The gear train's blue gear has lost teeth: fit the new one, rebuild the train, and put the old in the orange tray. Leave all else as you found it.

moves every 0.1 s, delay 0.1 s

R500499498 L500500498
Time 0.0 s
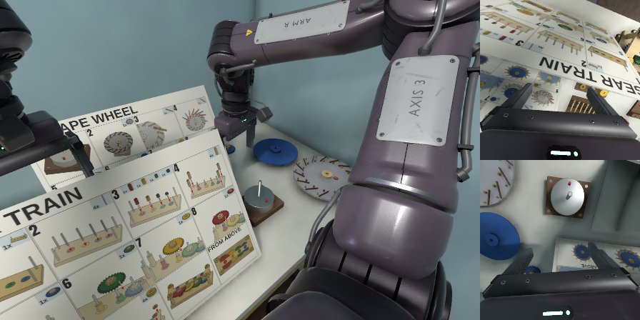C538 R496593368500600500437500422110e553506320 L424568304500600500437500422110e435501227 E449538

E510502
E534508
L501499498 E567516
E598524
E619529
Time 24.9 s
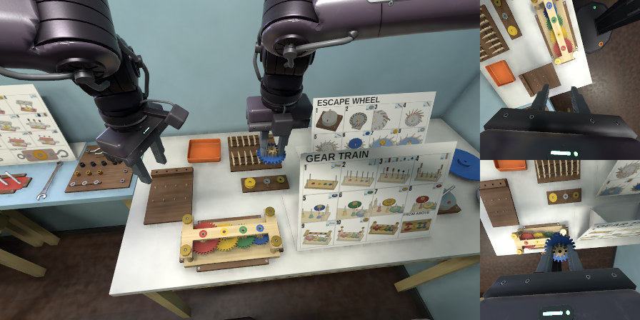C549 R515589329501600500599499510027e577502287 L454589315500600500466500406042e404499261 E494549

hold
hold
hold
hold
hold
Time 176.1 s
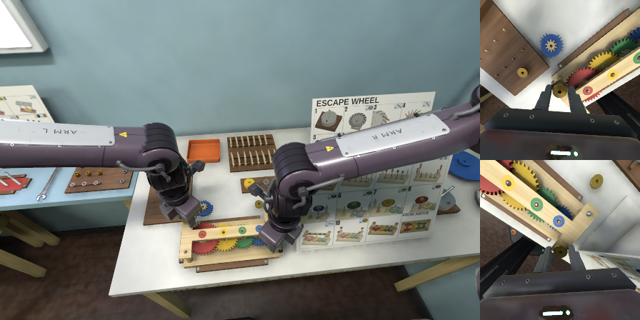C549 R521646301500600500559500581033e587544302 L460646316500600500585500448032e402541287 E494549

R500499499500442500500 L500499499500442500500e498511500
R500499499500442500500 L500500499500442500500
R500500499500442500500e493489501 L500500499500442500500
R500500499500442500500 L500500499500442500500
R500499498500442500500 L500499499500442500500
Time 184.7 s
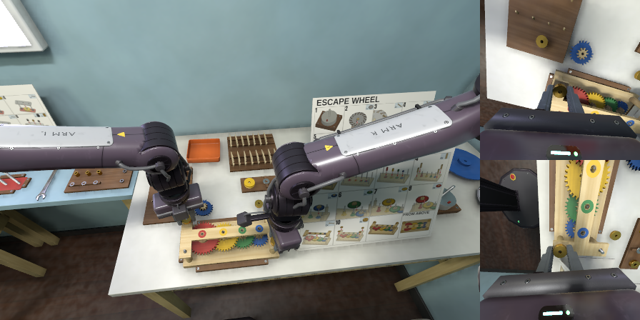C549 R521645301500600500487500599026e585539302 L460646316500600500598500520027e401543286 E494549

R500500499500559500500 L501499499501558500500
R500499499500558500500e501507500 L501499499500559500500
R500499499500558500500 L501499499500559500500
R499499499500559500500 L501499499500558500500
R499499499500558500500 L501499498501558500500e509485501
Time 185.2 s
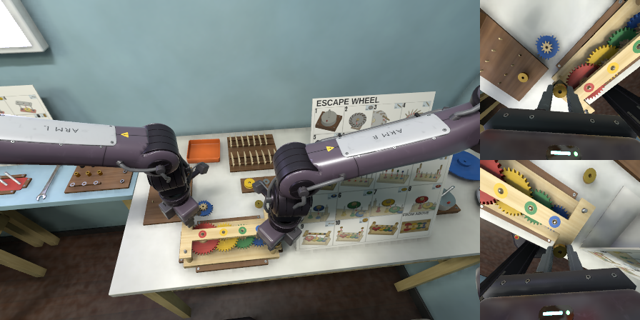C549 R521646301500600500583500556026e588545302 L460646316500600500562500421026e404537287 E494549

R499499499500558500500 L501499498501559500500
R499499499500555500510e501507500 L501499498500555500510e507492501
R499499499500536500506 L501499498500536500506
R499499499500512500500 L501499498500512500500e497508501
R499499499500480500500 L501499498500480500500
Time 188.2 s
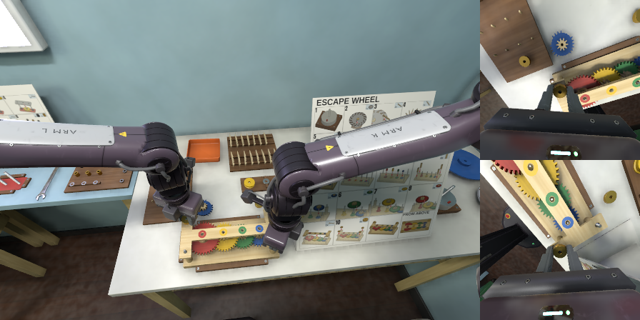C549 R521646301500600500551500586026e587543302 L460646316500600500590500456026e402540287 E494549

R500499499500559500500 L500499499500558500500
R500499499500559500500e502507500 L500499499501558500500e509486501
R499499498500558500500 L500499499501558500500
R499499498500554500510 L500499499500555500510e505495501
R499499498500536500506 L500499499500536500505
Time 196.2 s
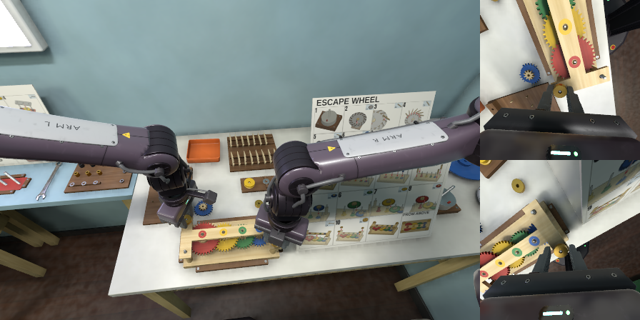C549 R521645301500600500594500466032e589549301 L461646316500600500473500404033e406533287 E494549

R500500499500443500500e496489502 L499499499500443500500
R500500499501442500500 L499500499500441500500
R500499499501442500500 L500500499500441500500
R501499498500441500500 L500500498500442500500e497512500
R500499499500441500500 L500499499500442500500
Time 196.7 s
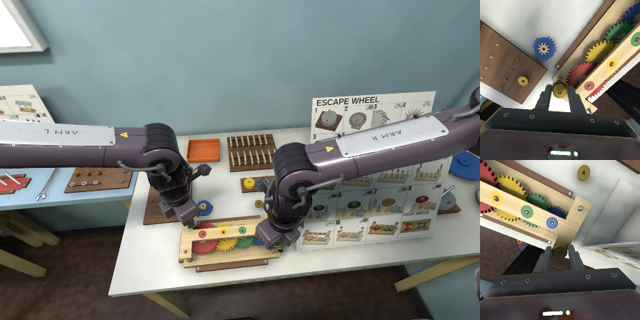C549 R521646301500600500575500566032e588545302 L461646316500600500572500430032e402541287 E494549

R500500499500442500500e493488502 L500499499500442500500
R500500499500442500500 L499499499500442500500
R500499499500442500500 L499500499500441500500
R500499499500441500500 L500500498500441500500
R500499499500441500500 L501499499500442500500e500510500
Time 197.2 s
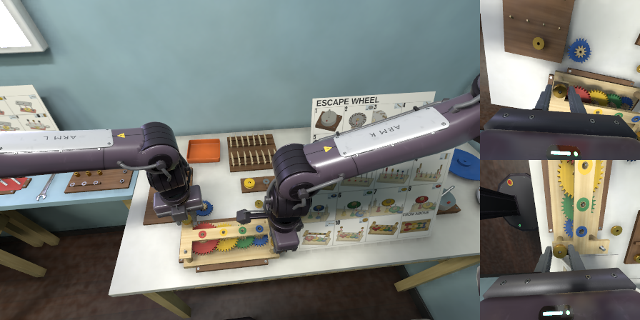C549 R521646301500600500475500597032e585540303 L460646316500600500594500533032e400548286 E494549

R500499499500442500500 L501499499500442500500
R500500499500446500490e494489500 L500499499500445500489e502499502
R500500499500464500500 L499500498500464500500
R501499498500488500500 L500499499500489500500
R500499498500520500500 L501499499500520500500
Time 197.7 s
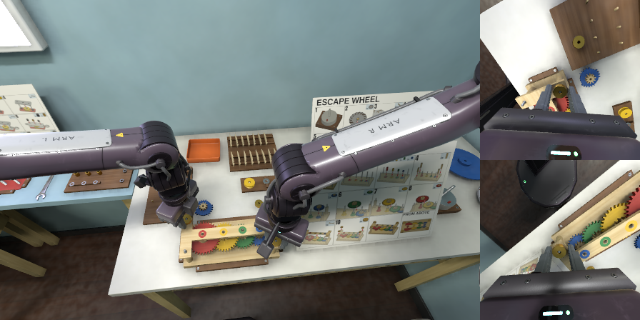C549 R521645301500600500410500543030e582534303 L460646316500600500536500593031e399549286 E494549

R500499499500546500500 L501499499500545500500e505489503
R500499499500557500500 L501499499500557500500
R500499499500559500500 L501499499501559500492
R500499499500558500490 L500499499501558500500
R500499499500558500500e504509499 L500499499500558500500e507487503
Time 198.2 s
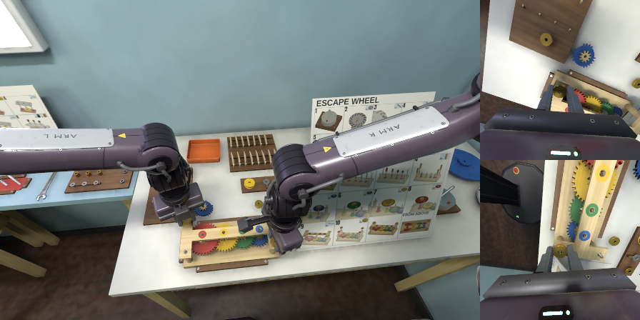C549 R521646301500600500476500597027e585540303 L460646316500600500595500531026e400546286 E494549

R500499499500559500500 L500499499500559500500
R500499499500559500500 L501499499501559500500
R500499499500558500500 L501499499501558500500e508487502
R500499499500558500500e503508499 L501499499501558500500
R499499499500558500500 L501499499500558500500
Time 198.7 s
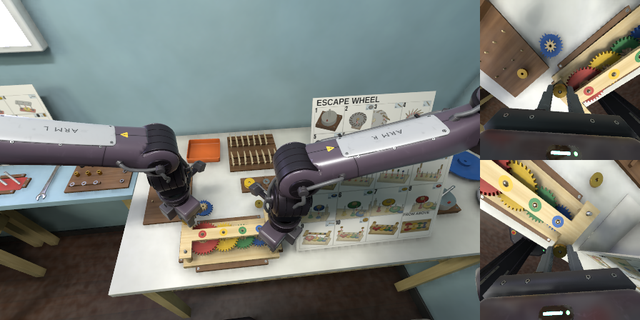C549 R521646301500600500576500565027e588545302 L460646316500600500570500429026e404538287 E494549

R499499499500558500500 L500499499500559500500
R499499499500559500500e501508500 L500499499501559500500e506493502
R499499499500555500510 L501499499501554500510
R499499499500536500505 L501499499501536500506
R499499499500516500500 L501499499500516500500
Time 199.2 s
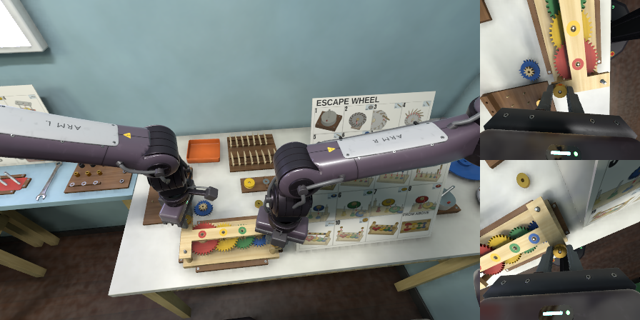C549 R521646301500600500594500467027e589549301 L460646316500600500474500403026e407533288 E494549

hold
hold
L499499498501500500500
L499500498
hold
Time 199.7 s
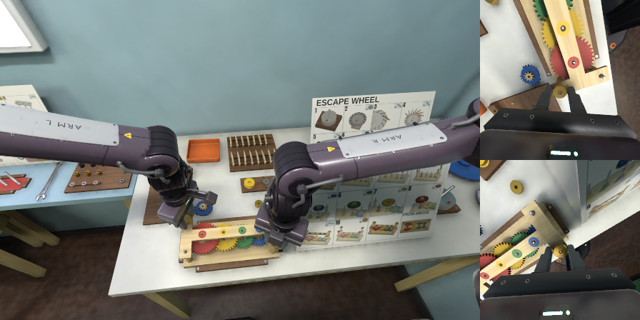C549 R521646301500600500592500460032e589550301 L461646316500600500466500406032e407532288 E494549

hold
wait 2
R500499499500476500500 L500499499500475500500
R500499499500451500500e495490502 L500499499500451500500
R500500499500442500500 L499499499500442500500
R500500499501442500500 L499500499500442499500
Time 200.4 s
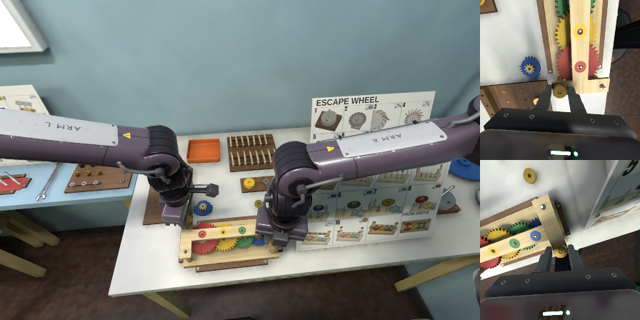C549 R521646301500600500600500495032e588548302 L460646316500600500502500400032e406534288 E494549

R500500498500442500500 L500500499500442499500
R500499498500442500500e497490501 L500499498500442500500
R500499499500442500500 L500499499500441500500
R500499499500441500500 L500500499500441500500
R500499499500442500500e495490501 L500500499500442500500e498511500
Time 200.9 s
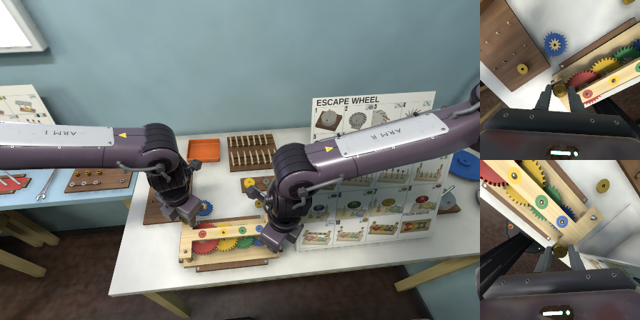C549 R521646301500600500550500587032e586543302 L461646316500600500590500457032e401543287 E494549

R500499499500442500500 L500499499500442500500
R500499499500442501500 L500499499500442500500
R500500499500441500500e494489501 L500500499500442500500
R500500499500441500500 L500500498500442500500
R500499499500446500490 L500499499500445500489e499505500
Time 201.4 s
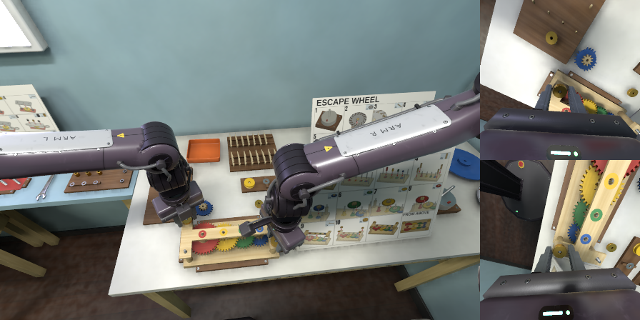C549 R521646301500600500444500583032e584538303 L460646316500600500579500562032e399549286 E494549

R500499499500464500500 L500499499500464500500
R501499499500488500500 L501499498500488500500
R500499499500519500500 L501499499500518500500e503494502
R500499499500543500500 L500500499500543500500
R500499499500553500500e506509500 L500499499500553500500
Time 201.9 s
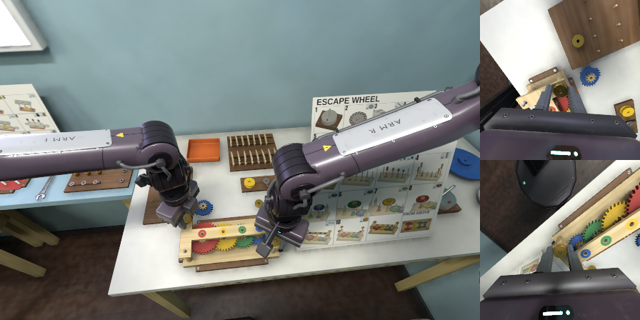C549 R521646301500600500416500554027e583535303 L461646316500600500547500588027e399550286 E494549

R500499499500555500500 L500499499500555500500
R500499499500555500490 L500499499500555500500e504488502
R500499499500555500500 L501499499501555500490
R501499499500555500500 L501499499501555500500
R500499499500555500500e503508500 L501499499500555500500e507488502
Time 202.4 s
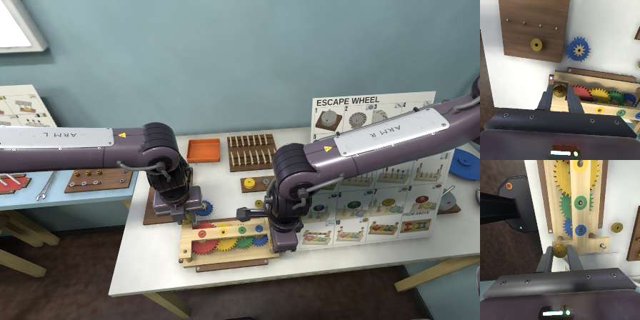C549 R521646301500600500501500600027e586541302 L460646316500600500600500506026e401544286 E494549

R500499499500555500500 L501499499500555500500
R500499499500556500500 L501499498500556500500
R500500499500556500500 L501499498500556500500e507488502
R500500498500556500500 L501499498500556500500
R501500498500557500500e501507500 L501499498500556500500e510486502
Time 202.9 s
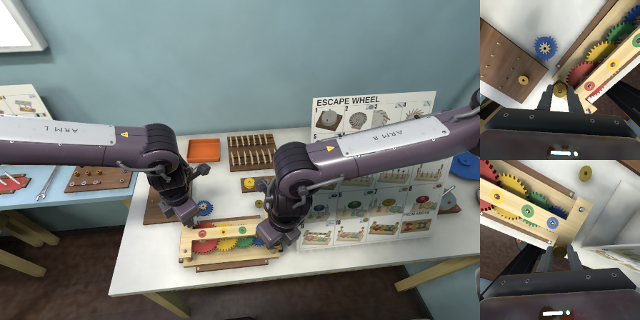C549 R521646301500600500586500550027e588546302 L460646316500600500557500418027e404537287 E494549

R500500498500552500500 L501499498500552500500
R500500498500533500500 L500499497500534500500
hold
hold
R500500499500501500500
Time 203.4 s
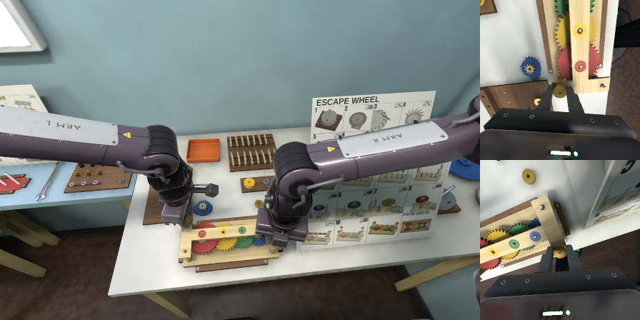C549 R521646301500600500598500482026e589549301 L460646316500600500490500401027e407532287 E494549

R500500499500503500500 L500499498500503500500
R500500499500513500500 L500499498500514500500e500503501
R500499498500523500500 L500499498500523500500e499505501
R499499498500518500500 L500499498500517500500
R499499499500507500511 L500499498500507500511
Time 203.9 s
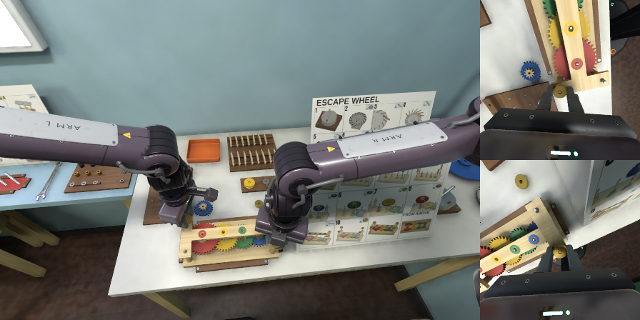C549 R521646301500600500594500466027e589550301 L460646316500600501472501404027e406533287 E494549

hold
hold
hold
hold
hold
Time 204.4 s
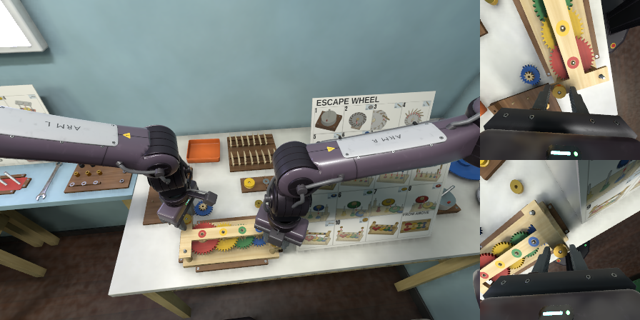C549 R521646301500600500592500460038e589550301 L461646316500600500466500406038e406533288 E494549

hold
hold
R500487499e498484500 L499486499500499500500
R500475502500498500500e497474499 L498473500500495500500
R497475516501487500500e496477499 L490474507500479500500
R493483532500474500500 L482483514500461500500
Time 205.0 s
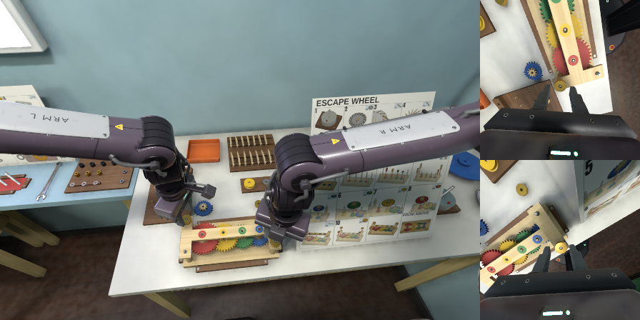C549 R521640302500600500593500464038e589545301 L460639316500600500473500404038e405530286 E494549

R490491547500464500500 L478492519500451500500
R488497555500459500500 L476498522500447500500
R489502557500457500500 L475501522500446500500
R490507553500458500500e468495511 L476503520500447500500
R492522540501467500500 L480516516500453500500
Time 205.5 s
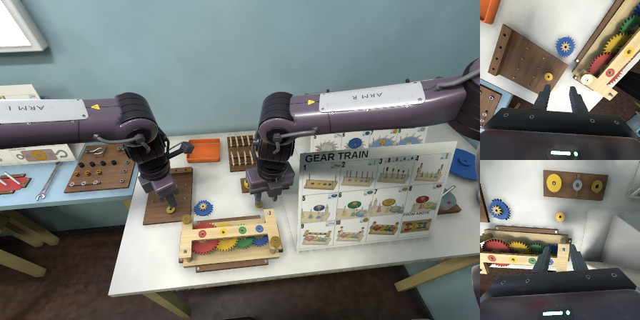C549 R516637330500600499594500533038e580538304 L447636328500600500563500422038e398534282 E494549

R495536526501478501500 L484530513500463500500
R498538512501488501500 L491534507500479500500
R500529503 L498528502501493500500
R502515498 L501515499
R501504497 L501504497
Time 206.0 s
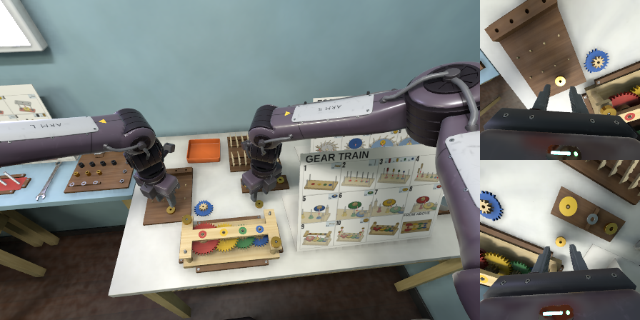C549 R514653340500600499581500559038e570545308 L442651332500600500591499459038e398545283 E494549

hold
L500499499500500500500
hold
hold
L501499499
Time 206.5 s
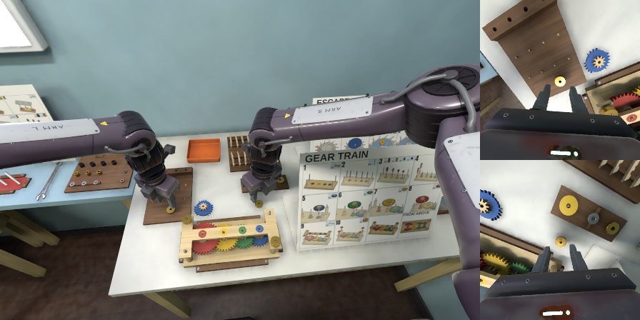C549 R514653340500600500581500559038e570546308 L442651333500600500591500459038e398545284 E494549

hold
L502499499
hold
hold
hold
R501513499 L500513499e506506505
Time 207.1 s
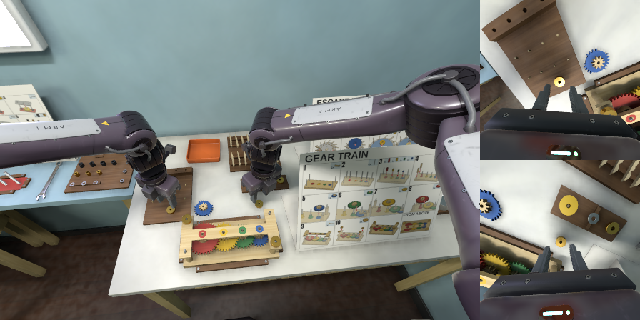C549 R513653340500600500581500559038e570546308 L442651333500600500591500458038e398545284 E494549

R502527498 L499527498e509513507
R502530498 L499530498
R502524499 L500524499
R500513499 L501512499
L500503498
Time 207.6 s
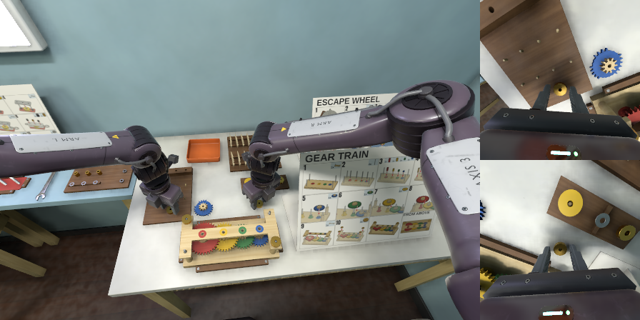C549 R514665340500600500581500559038e567552309 L442663333500600500591500458038e401551286 E494549

hold
R501499499500500500484 L500499498500500500484
hold
hold
hold
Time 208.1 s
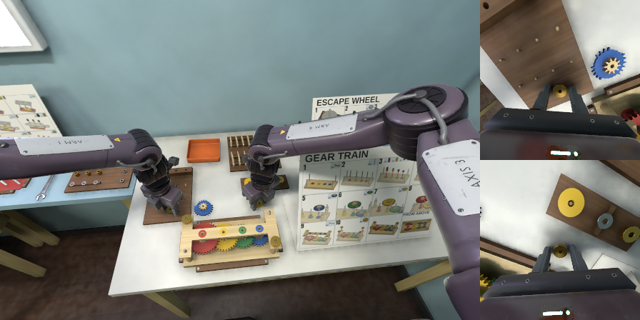C549 R514666340500600500581500559034e567553309 L442664333500600500591500458038e401551287 E494549

hold
hold
hold
R501499499500500500490 L501499499501500500490
hold
hold
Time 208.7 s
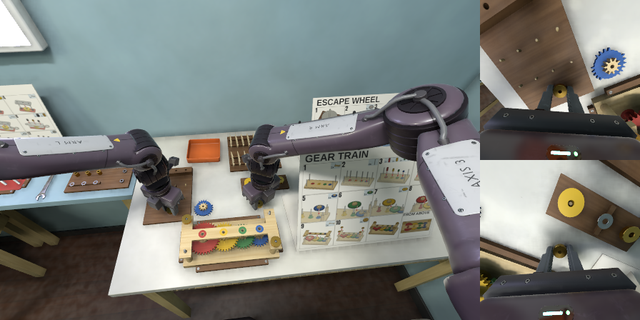C549 R514666340500600500581500559027e567553309 L442664333500600501591500458026e400551286 E494549

hold
L500499499
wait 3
R500486499 L500488499
R500470499 L500475499
R500454498 L501461499
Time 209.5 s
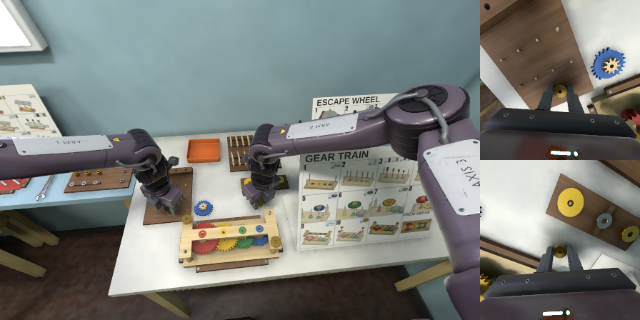C549 R514664340500600500581500559027e568552309 L442662332500600501591500458026e400550286 E494549

R501445497500497500500e508466495 L501452497499498501500
R502443494500485500500 L504448491499492501500
R504449490500471499500 L508452484500483500500
R504467486500459499500 L514466474500470500500e493489492
R504486483499451500500 L519482466499458500500e494497495
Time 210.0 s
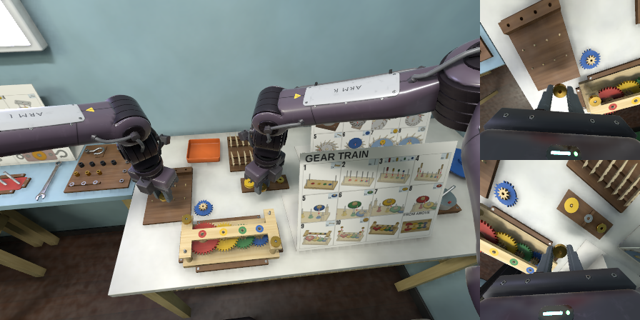C549 R515637338500600501565500576027e573534305 L443638329500600501596500471026e395539281 E494549

R505497483499448500500 L521494462499454500500e498496498
R505499484500447500500 L522499462499453500500e502497501
R505500483500447500500 L522500462500452500500e501503502
R506499483500447500500e506498497 L521500461500453500500e502505503
R505499483500447500500 L520499463500456499500e506497504
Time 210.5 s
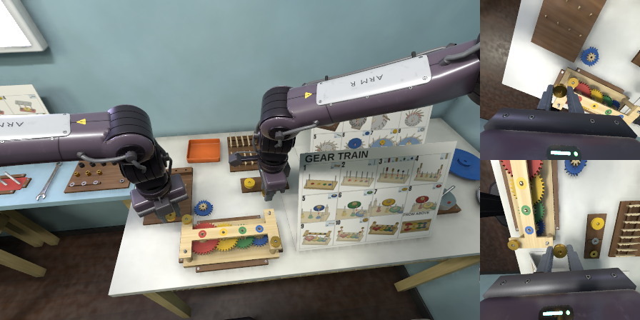C549 R517634329500600500474500597027e575525302 L454633310500600500585500552026e393538279 E494549

R505500483499449500500 L518499467500460499500e508496505
R504499487500458500500 L514499475499469500500e509495506
R503499490500469500500 L509500483499479500500e509492505
R501499494500483500500 L504500491500489500500e505493502
hold
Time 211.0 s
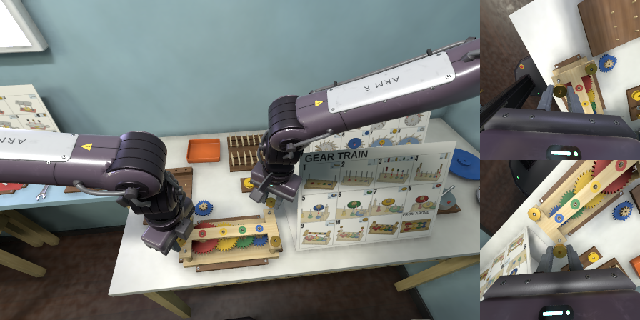C549 R519633322500600500411500545027e577521300 L462633295500600500536500593026e396535282 E494549

L500499499
hold
R501499499500500500500
hold
hold
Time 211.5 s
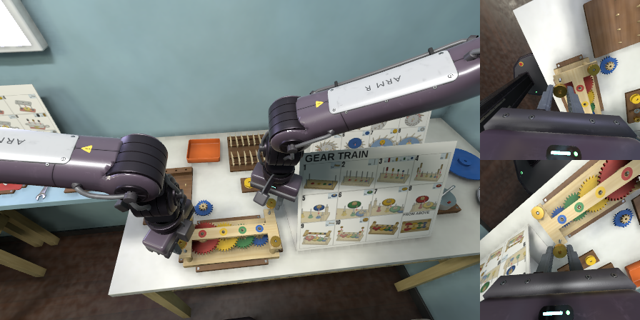C549 R519633322500600500409500541027e577521300 L463633295500600500533500594026e397534282 E494549

R500500499 L500500499
hold
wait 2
R500510499 L500510499
R501521499 L500520499
R501522500 L500521499
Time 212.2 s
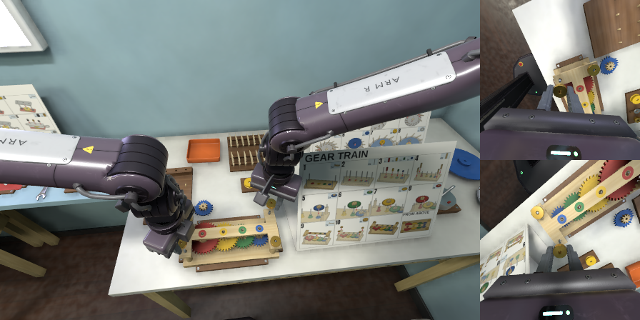C549 R519635322500600500409500541027e576522301 L463635295500600500533500594026e397536282 E494549

R500516501 L500516500
R500512499 L500513499
R500510498 L500510498
R500505498 L500505498
hold
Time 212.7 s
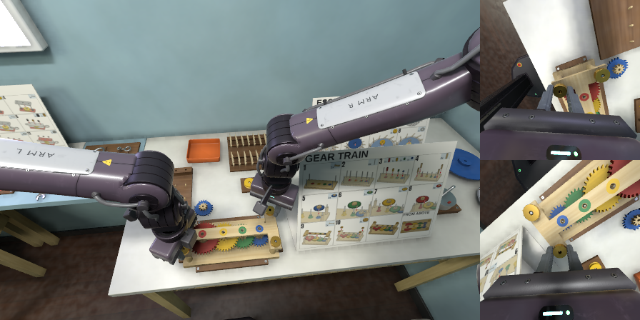C549 R519644322500600500409500541027e574527303 L463644295500600500533500594026e398541284 E494549

hold
hold
hold
R500499498500524500500 L500498499500525500500e503494501
R500499499500549500500 L500498499500549500500
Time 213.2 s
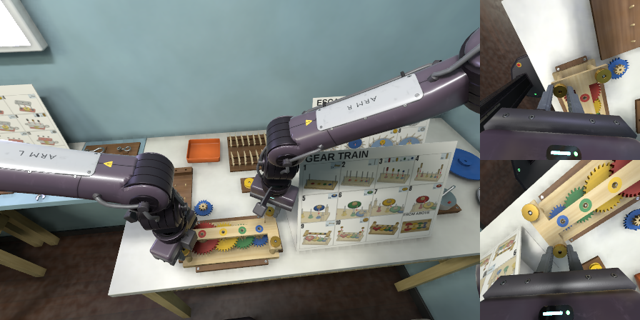C549 R519645322500600500409500541027e574528303 L463645294500600500534500594026e398541284 E494549

R500499499500558500500 L501498499500557500500e507488502
R500499499500559500500 L501498499500558500500
R500499499500559500500 L501498499500559500500
R500499499500558500500 L501499499500559500500e508488502
R500499498500558500500 L500499499501558500500
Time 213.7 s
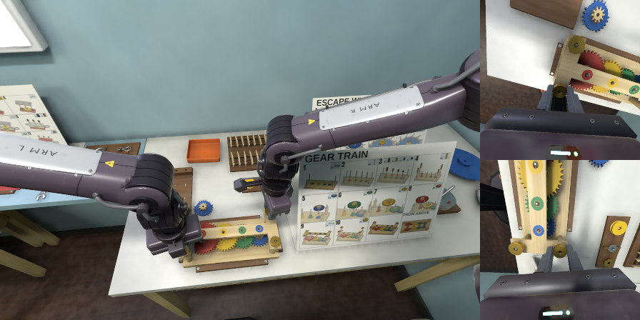C549 R519645322500600500488500599027e579536304 L463645295500600500598500520026e401536285 E494549

R500499498500558500500 L500498499501558500500e502497500
R500499499500558500500 L501498499500559500500
R500499499500558500500e503510500 L501499499500558500500e501499501
R500499499500558500500 L501499499501558500500e498502500
R500499498500558500500 L500498499501558500500
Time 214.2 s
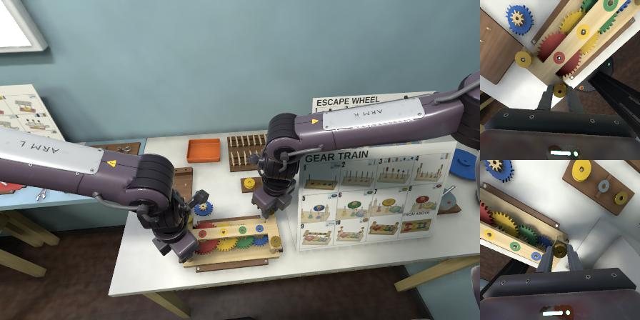C549 R519645322500600500583500556027e583543304 L463645294500600500562500421026e403533285 E494549

R500499498500559500500 L500498499501559500500e500501500
R500499498500555500510 L501499499501555500510
R500499499500536500505 L501499499501536500506e499500500
R500499499500512500500 L500498499500512500500
R500499499500480500500 L500499499500480500500
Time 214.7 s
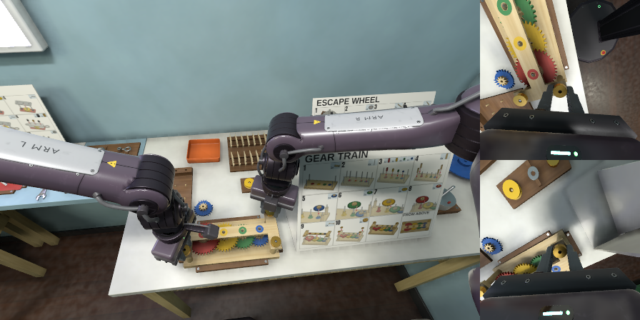C549 R519645322500600500593500464027e585548303 L463645295500600500471500404028e403533285 E494549

R500499499500454500500e493489502 L500500499501454500500
R500499499500444500500 L499500499500443500500
R500499499500442500500 L499499499500442500500
R500499498500441500500 L500500499500442500500
R500499499500442500500e493487501 L500500498500442500500e495509499
